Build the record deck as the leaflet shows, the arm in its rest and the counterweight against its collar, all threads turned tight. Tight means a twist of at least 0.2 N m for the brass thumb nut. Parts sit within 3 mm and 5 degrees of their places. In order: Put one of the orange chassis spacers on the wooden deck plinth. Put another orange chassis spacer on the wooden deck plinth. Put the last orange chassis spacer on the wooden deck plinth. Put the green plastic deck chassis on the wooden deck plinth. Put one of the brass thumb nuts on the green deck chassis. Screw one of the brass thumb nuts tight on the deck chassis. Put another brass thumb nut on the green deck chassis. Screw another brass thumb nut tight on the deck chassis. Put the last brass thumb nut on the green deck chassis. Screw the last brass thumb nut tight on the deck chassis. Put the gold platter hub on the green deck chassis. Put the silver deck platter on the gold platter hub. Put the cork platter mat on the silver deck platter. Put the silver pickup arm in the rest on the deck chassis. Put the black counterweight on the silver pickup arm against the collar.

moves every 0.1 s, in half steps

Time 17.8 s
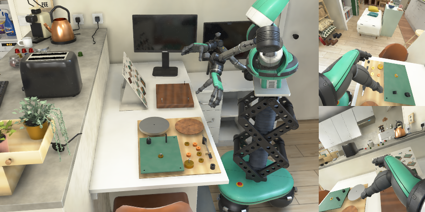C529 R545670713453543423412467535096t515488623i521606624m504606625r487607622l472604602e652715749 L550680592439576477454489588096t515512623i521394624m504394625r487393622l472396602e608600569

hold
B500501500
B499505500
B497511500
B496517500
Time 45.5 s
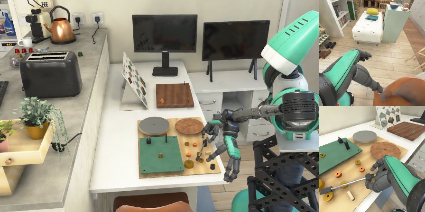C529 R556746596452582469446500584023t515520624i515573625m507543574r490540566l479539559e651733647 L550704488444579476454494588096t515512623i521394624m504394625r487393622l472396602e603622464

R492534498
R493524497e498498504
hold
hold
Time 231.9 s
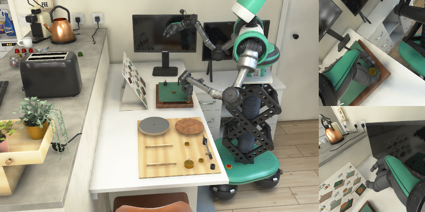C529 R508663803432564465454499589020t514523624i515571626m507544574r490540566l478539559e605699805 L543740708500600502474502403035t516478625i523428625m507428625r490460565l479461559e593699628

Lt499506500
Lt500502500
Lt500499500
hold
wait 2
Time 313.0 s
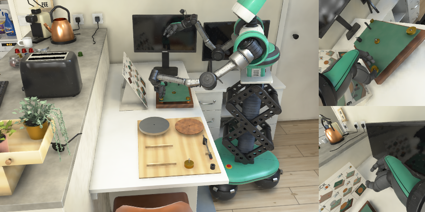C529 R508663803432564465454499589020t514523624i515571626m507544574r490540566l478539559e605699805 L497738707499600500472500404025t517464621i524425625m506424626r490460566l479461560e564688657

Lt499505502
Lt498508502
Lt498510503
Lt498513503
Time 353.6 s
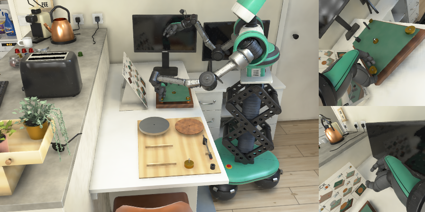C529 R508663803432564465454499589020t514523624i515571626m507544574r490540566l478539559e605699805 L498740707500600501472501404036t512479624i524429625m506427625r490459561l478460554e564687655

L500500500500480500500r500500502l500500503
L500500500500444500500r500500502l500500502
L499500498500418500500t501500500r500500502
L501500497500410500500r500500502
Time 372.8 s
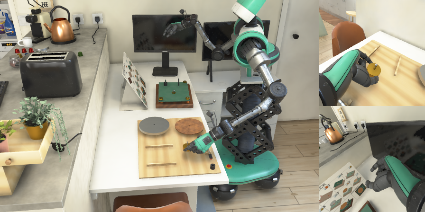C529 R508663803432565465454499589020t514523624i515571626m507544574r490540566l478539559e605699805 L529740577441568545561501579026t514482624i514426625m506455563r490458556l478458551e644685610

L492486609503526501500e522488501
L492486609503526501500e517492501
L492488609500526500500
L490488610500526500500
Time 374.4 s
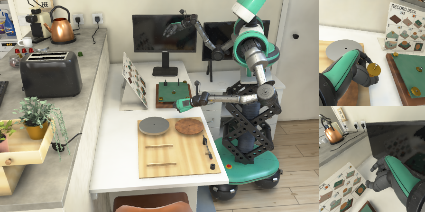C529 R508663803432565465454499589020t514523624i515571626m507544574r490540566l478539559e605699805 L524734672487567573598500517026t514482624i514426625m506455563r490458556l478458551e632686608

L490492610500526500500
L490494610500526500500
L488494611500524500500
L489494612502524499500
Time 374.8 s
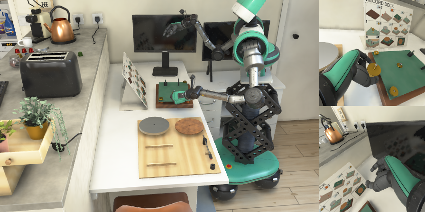C529 R508663803432565465454499589020t514523624i515571626m507544574r490540566l478539559e605699805 L522733696501567574600499499026t514482624i514426625m506455563r490458556l478458551e619693613

L492494613503526501500
L491494611501526502500
L490494610500524500500
L492496601500522500500
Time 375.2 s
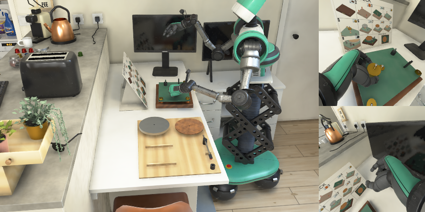C529 R508663803432565465454499589020t514523624i515571626m507544574r490540566l478539559e605699805 L521733719515567573598499480026t514482624i514426625m506455563r490458556l478458551e605701624

L494496589500520500500
L495496564500514500500
L496496540503508501500
L499498517
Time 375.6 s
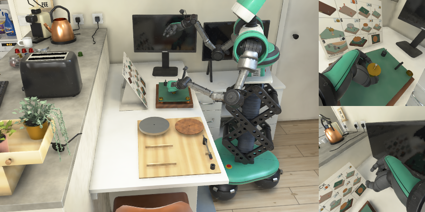C529 R508663803432565465454499589020t514523624i515571626m507544574r490540566l478539559e605699805 L521733731522566572596500471026t514482624i514426625m506455563r490458556l478458551e597705633

L500498507500502500500
hold
hold
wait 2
L499496498
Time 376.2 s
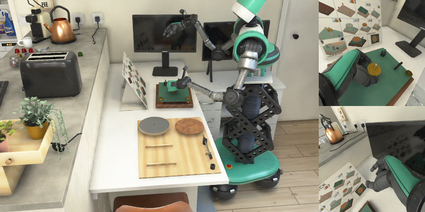C529 R508663803432565465454499589020t514523624i515571626m507544574r490540566l478539559e605699805 L521733732522566571596499471026t514482624i514426625m506455563r490458556l478458551e597705634

hold
L499498498
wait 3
L499500498
L496504498
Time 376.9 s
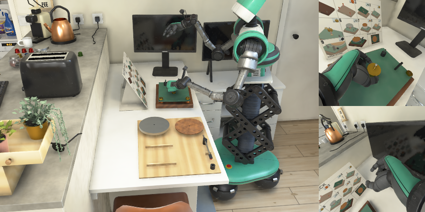C529 R508663803432564465454499589020t514523624i515571626m507544574r490540566l478539559e605699805 L520733731522566571596499471026t514482624i514426625m506455563r490458556l478458551e597705634

L493506497
L492508498
L493512497
L496514498
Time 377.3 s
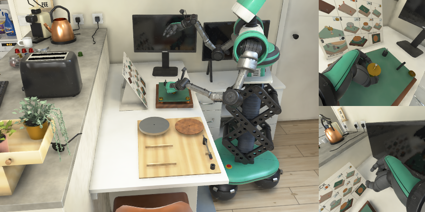C529 R508663803432565465454499589020t514523624i515571626m507544574r490540566l478539559e605699805 L519735731522566572596499471026t514482624i514426625m506455563r490458556l478458551e596705635

L499512498
L500510500
hold
hold
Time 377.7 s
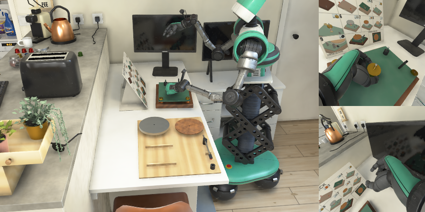C529 R508663803432565465454499589020t514523624i515571626m507544574r490540566l478539559e605699805 L518738731522566572596499471026t514482624i514426625m506455563r490458556l478458551e596705635

hold
L502500499
L502504499
L500508500
L501508502t501484497i502517497r500499500
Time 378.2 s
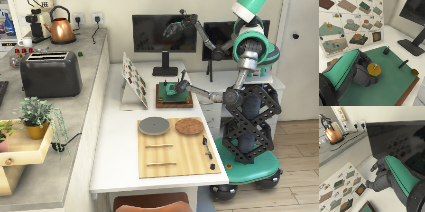C529 R508663803432564465454499589020t514523624i515571626m507544574r490540566l478539559e605699805 L519739731522566572596499471026t514482624i514426625m506455563r490458556l478458551e596706635

Lt501494499i501506499
Lt500501500i500499500r500501500
Lt500501500i500499500r500501500
Lt500502500i500498500
Lt500502500i500498500
Lt500505500i500495500m500500502r500500501l500501501
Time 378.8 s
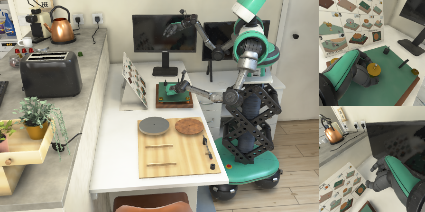C529 R508663803432564465454499589020t514523624i515571626m507544574r490540566l478539559e605699805 L519739731522566572596500471031t514485624i514422625m506455563r490459556l478459551e597706636

Lt501510500i501490500m500501506r500501504l501503503
Lt501510500i501490500l501502505
Lt501507500m500500506r500501507
Lm500500506
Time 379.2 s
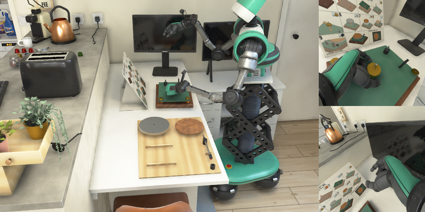C529 R508663803432564465454499589020t514523624i515571626m507544574r490540566l478539559e605699805 L519739731522566572596499471045t515495624i515412625m506456569r490460561l479461555e597706636

Lr500500504l500500502
Lr500500502
Lr500500502l500500502
Lm500500501
Ll501500502
hold
L499498498
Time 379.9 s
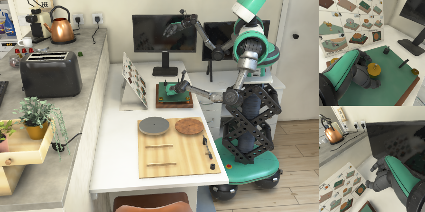C529 R508663803432564465454499589020t514523624i515571626m507544574r490540566l478539559e605699805 L519739731522566572596499471047t515496624i515412625m506456574r490460566l479461559e597706636

L500490496l500500501
L497480492
L497464488
L496452486
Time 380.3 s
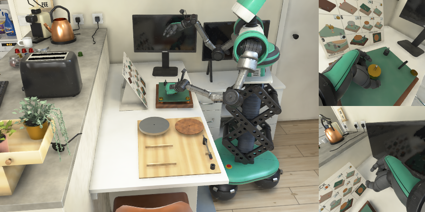C529 R508663803432564465454499589020t514523624i515571626m507544574r490540566l478539559e605699805 L518735729522566572596499471047t515496624i515412625m506456574r490460566l479461560e596705634

L495458489
L497472495
L499486498
L502494499
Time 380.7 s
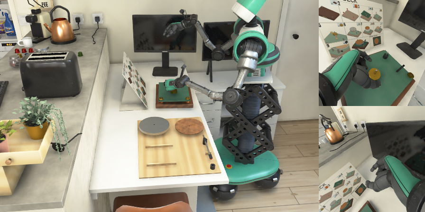C529 R508663803432564465454499589020t514523624i515571626m507544574r490540566l478539559e605699805 L518729728522566571596499471047t515496624i515412625m506456574r490460566l479461560e595703632

hold
hold
hold
B499504500
B496512500
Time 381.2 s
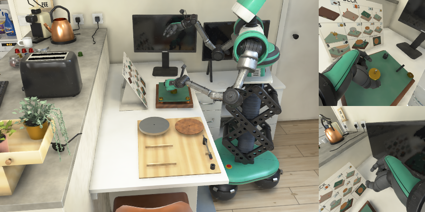C529 R508663803432564465454500589020t514523624i515571626m507544574r490540566l478539559e605699804 L518729728522566571596499471047t515496624i515412625m506456574r490460566l479461560e595703631

B493520500
L500498493 B491528500
B489535500
B487540500
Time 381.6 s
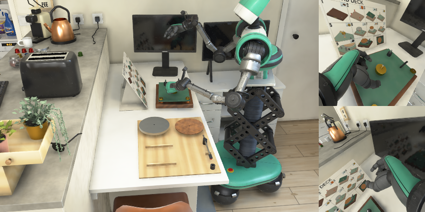C529 R509663793432564465454500589020t514523624i515571626m507544574r490540566l478539559e607699793 L519729718522566571596499471047t515496624i515412625m506456574r490460566l479461560e596703620

B485544500
B484548500
B484549500
B484549501
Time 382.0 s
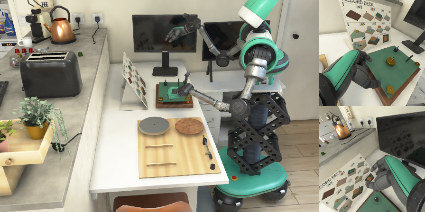C529 R511663770432564465454499589020t514523624i515571626m507544574r490540566l478539559e609699772 L521729695522566572596499471047t515496624i515412625m506456574r490460566l479461560e598703599

B484548501
B485544500
B487539500
B489534500
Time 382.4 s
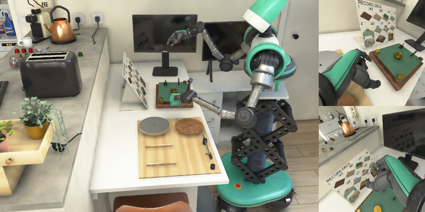C529 R513663749432565465454499589020t514523624i515571626m507544574r490540566l478539559e611699752 L523729674522566572596500471047t515496624i515412625m506456574r490460566l479461560e601703579

B491527500
B494518500
B497510500
hold
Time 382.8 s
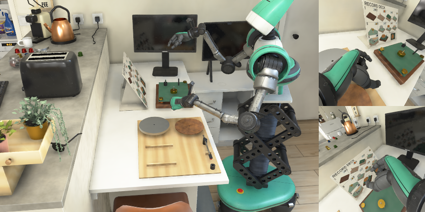C529 R514662740432565465454499589020t514523624i515571626m507544574r490540566l478539559e611699743 L524729665522566572596500471047t515496624i515412625m506456574r490460566l479461560e601703570

hold
hold
hold
hold
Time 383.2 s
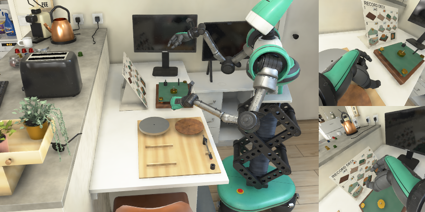C529 R514663741432564465454500589020t514523624i515571626m507544574r490540566l478539559e611699743 L524729666522566571596499471047t515496624i515412625m506456574r490460566l479461560e601703570

hold
hold
hold
R500506500e496508490 L500506500
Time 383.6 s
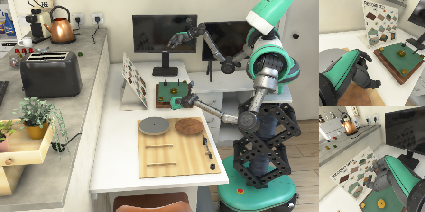C529 R514663741432564465454499589020t514523624i515571626m507544574r490540566l478539559e611699743 L524729666522566572596499471047t515496624i515412625m506456574r490460566l479461560e601703570

R500520500e489530471 L500520500e501522502
R497540499e483552457 L502540499e501542502
R496552500499500498500e481562453 L500552500499500498500e501552502
R498554501e483562454 L498552501e498552501
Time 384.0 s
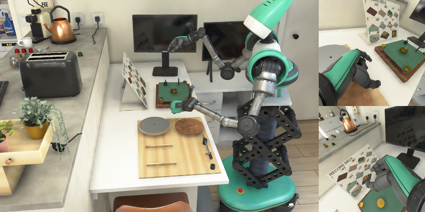C529 R514671741433565464453500588020t514523624i515571626m507544574r490540566l478539559e609709736 L524737666522566571596499471047t515496624i515412625m506456574r490460566l479461560e602710571

R501544502e483558457 L498544501e499548498
R503532501501502502500e478550460 L502532499e498546497
R504512500e471534464 L502516499501500502500e497538495
Re480514472 L500500500
